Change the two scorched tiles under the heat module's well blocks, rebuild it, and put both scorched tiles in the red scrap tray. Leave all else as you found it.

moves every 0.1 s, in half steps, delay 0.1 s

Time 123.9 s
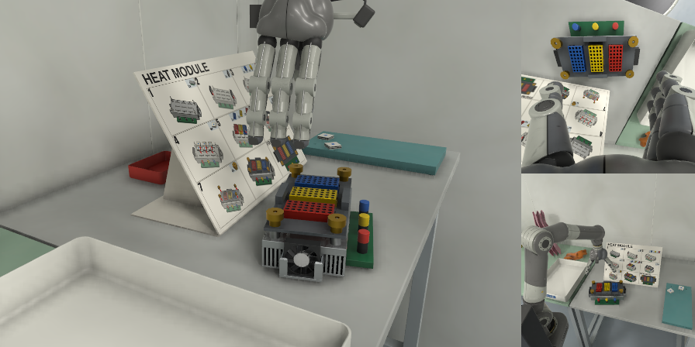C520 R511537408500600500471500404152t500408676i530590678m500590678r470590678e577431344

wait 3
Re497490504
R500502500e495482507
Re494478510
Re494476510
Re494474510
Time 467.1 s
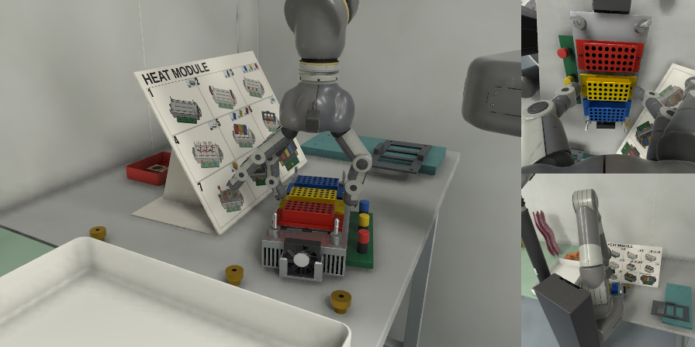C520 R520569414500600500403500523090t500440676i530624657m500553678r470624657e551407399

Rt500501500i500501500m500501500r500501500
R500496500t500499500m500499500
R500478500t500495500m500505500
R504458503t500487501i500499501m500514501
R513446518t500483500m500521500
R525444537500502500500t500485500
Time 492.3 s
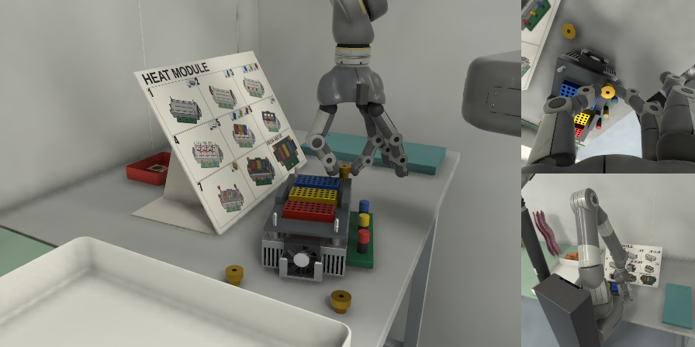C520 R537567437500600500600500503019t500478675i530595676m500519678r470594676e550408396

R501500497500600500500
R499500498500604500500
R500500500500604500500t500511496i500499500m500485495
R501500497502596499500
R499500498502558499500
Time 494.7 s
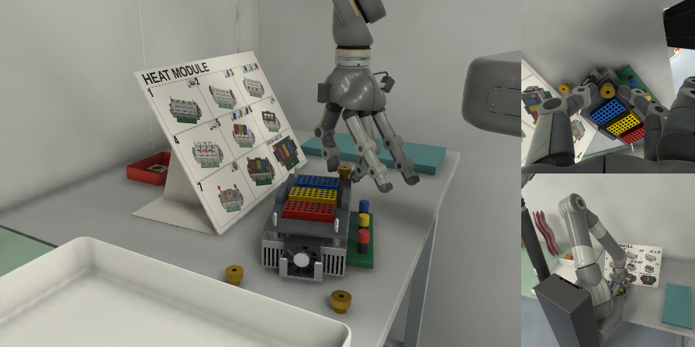C520 R537566436500600500552500415036t500469676i530623659m500529678r470624657e543414383

Ri500502498
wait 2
R502478499i500503497
R498458501500496500500
R488446508500474500500
R475448522500448500500
R461466533499422498500
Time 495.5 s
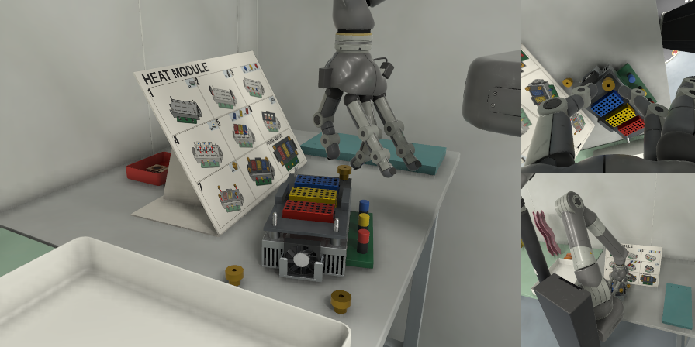C520 R535557438499600500563501423036t500469676i530623659m500529678r470624657e552408382

R451488540499404498500
R447502542500398500500
R448510544500396500500
R450524543500396500500
R451540540501400502500
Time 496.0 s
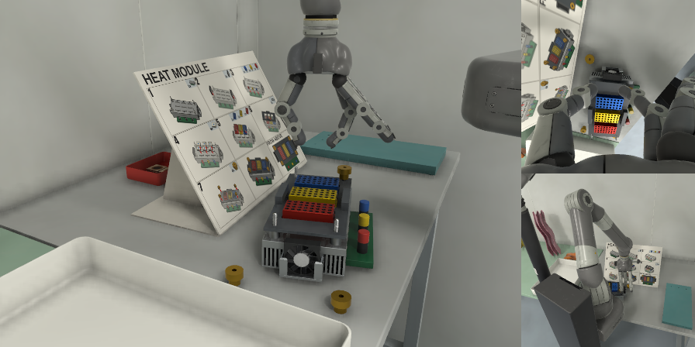C520 R522556449501600500600499505036t500469676i530623659m500529678r470624657e548410396

R457564535499416503500
R469578527499436503500
R483574515501464502500
R493554504501488502500
R502528499501498502500
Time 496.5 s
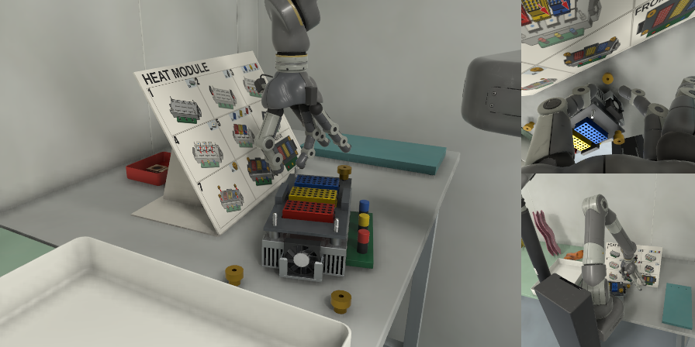C520 R513574456501600500579499561036t500469676i530622659m500529678r470624657e537421411

R502508499
hold
hold
hold
hold
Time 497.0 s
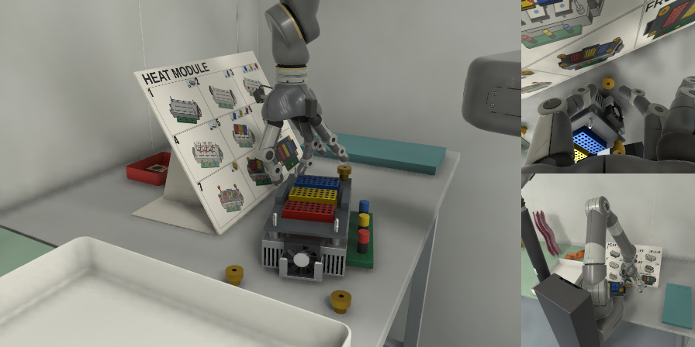C520 R513576456500600500579500561036t500469676i530622659m500529678r470624657e537422412

hold
R500520500
R500538500
R501540502
R501528502
R500514500
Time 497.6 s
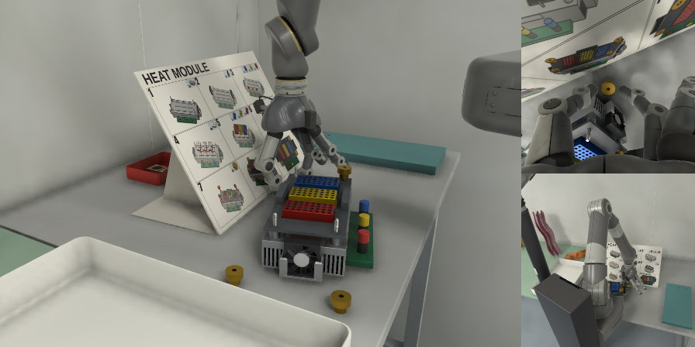C520 R513583456500600500579500561036t500469676i530622659m500529678r470624657e534427416

hold
hold
hold
Rt500508500i500502498m500491500
Rt500501500m500497499
Rt500505499i500500499m500491498r500498501
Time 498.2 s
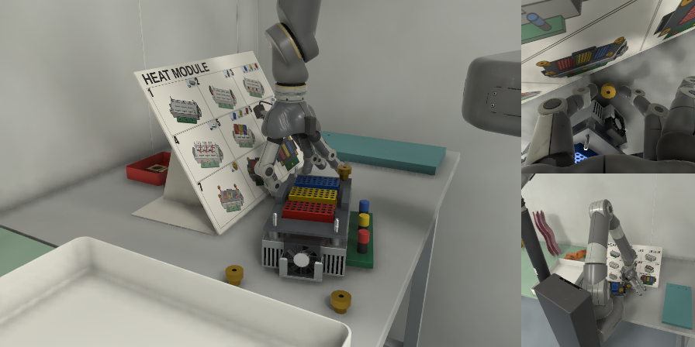C520 R513584456500600500579500561030t500472676i530622659m500525678r470624657e534427416

Rt500505500i500503497m500494500r500500499
Rt500505500m500496500r500501499
Rm500501501
Rt500502499i500504497m500495498r500500501
Rt500506497i500499500m500488495r500493506
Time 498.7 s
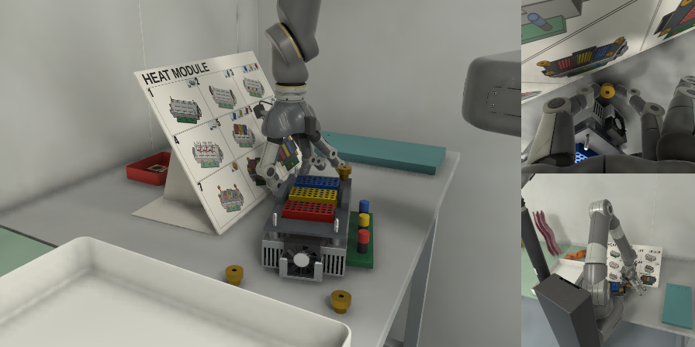C520 R513584456500600500579500561023t500476676i530621661m500522678r470625657e534427416

Rt500509496i500495504m500482493
Ri500492506m500484494r500490508
R500494500t500510497i500492506r500493505
R500486500i500492506r500496503
R502480499i500492505r500498501
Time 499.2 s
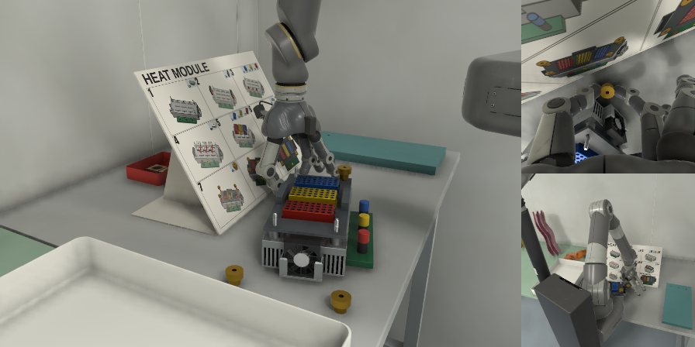C520 R513583456500600500579500561019t500476675i530614666m500519677r470609670e534426416

R502476499i500492505
R500480500i500492505
Ri500492505r500502498
R498498501
hold
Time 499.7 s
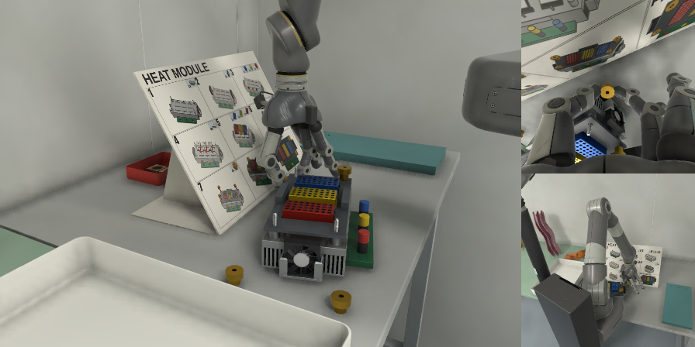C520 R513579456500600500579500561019t500476675i530602673m500519677r470603674e536424414

hold
R502474499
R501446497500498500500
R503420492500490500500
R504410480500480500500
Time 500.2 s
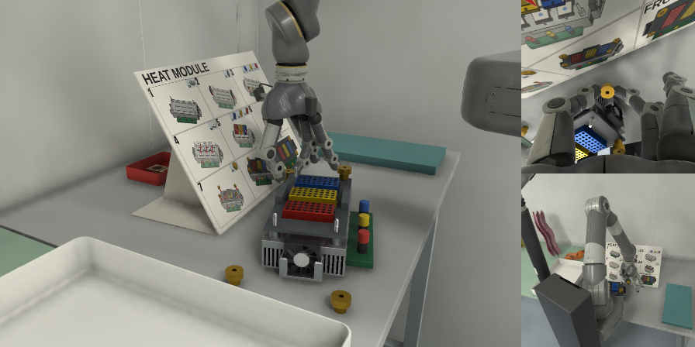C520 R513571455500600500578500562019t500476675i530599675m500519677r470602674e541417409

R506424454500456500500
R511452434499434498500
R510490444499442498500
R504516464499464498500
R501518484499484498500
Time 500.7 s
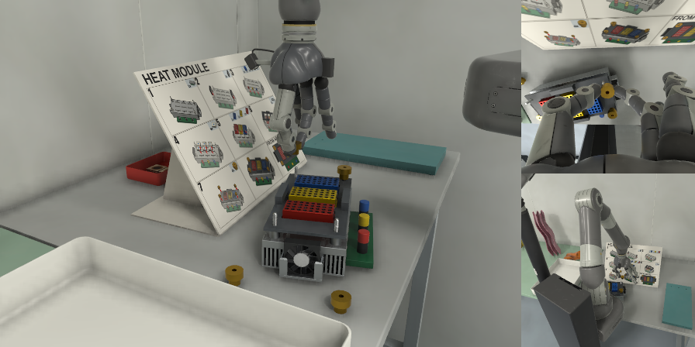C520 R515559443500600500545500589019t500476675i530599675m500519677r470602674e552407403

hold
hold
hold
hold
hold
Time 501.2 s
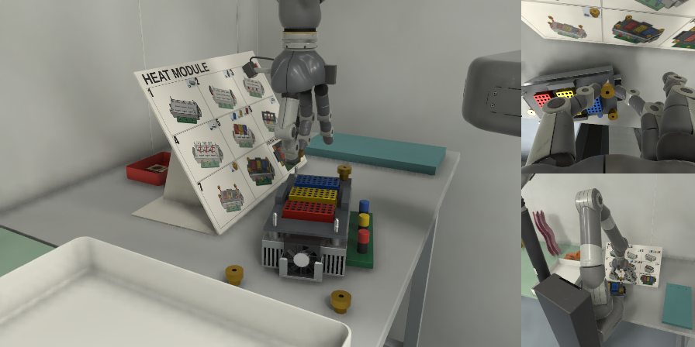C520 R515560442500600500541500591019t500476675i530599675m500519677r470602674e551408403

hold
R500508500
R500518500
R500518500
R500512500
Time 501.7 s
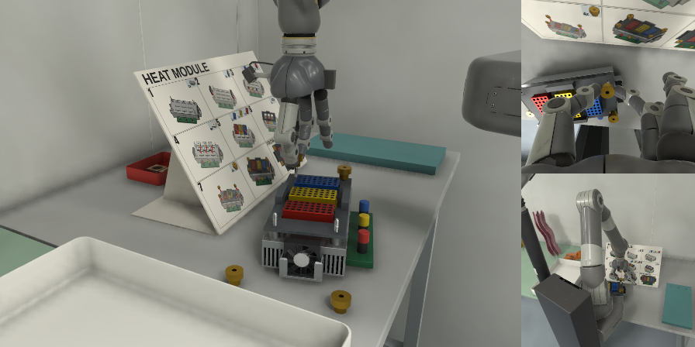C520 R515563442500600500541500591019t500477675i530599675m500519677r470602674e549409404

R502506499
hold
hold
hold
R500510500
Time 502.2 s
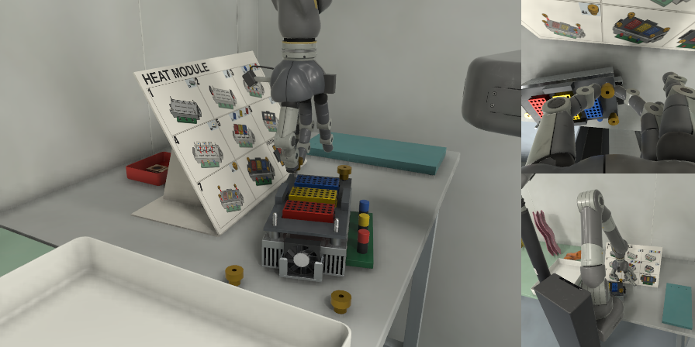C520 R515564441500600500541500591019t500477675i530599675m500519677r470602674e549410404

R500518500500506500500
R500514500500538500500
R500504500501572502500
R501500497501588502500
R499500498500586500500
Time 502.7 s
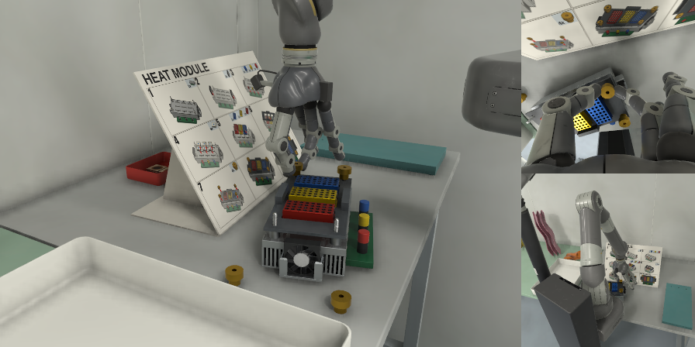C520 R515567441500600500577500563019t500477675i530599675m500519677r470602674e545412401

R500500500500552500500
R500500500500516500500
hold
hold
R500500500500500500500t500505498m500492497r500503498
Rt500499500m500499500r500501500
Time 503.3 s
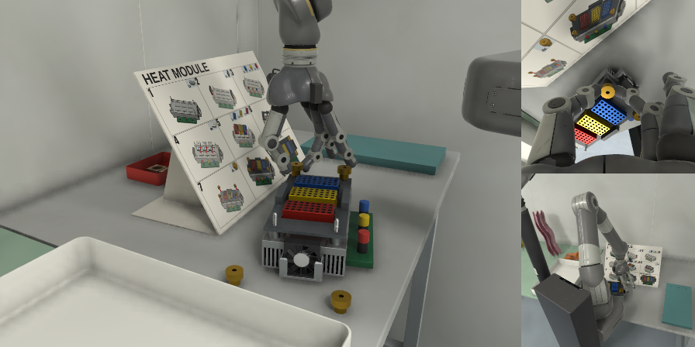C520 R515567441500600500590500543019t500477675i530599675m500519677r470601674e543413398

Rt500498500m500501500
Rt500497500m500503500
Rt500496500m500504500
Rt500494500i500507496m500507500r500507496
R500500500i500514491r500513491
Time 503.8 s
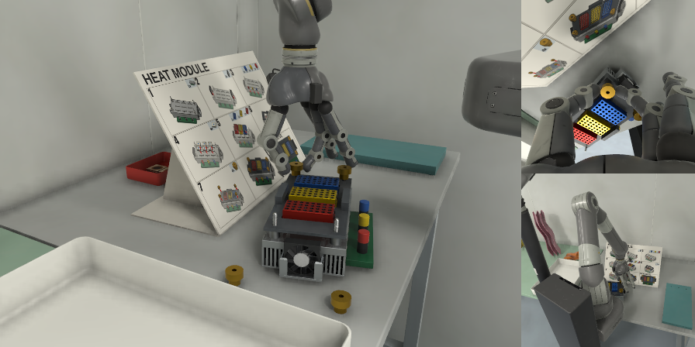C520 R515567441500600500590500543029t500472675i530600674m500524677r470603673e543413398

Ri500519487r500511492
Ri500517488r500510493
Ri500512491r500512491
Ri500507494r500510492
Rm500501501r500506494
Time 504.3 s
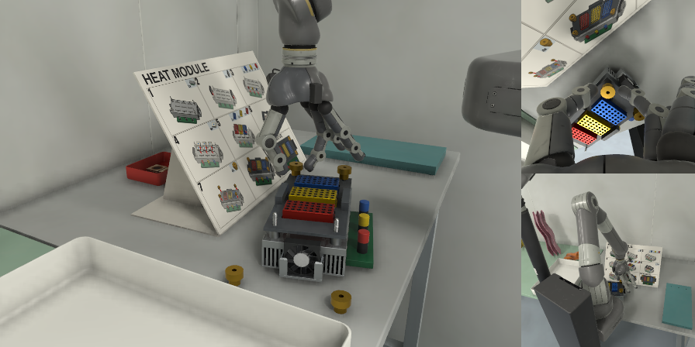C520 R515567441500600500590500543036t500469675i530623659m500528678r470621661e543413398

Rr500504496
Ri500504497r500503497
Rr500505496
Ri500503497
hold
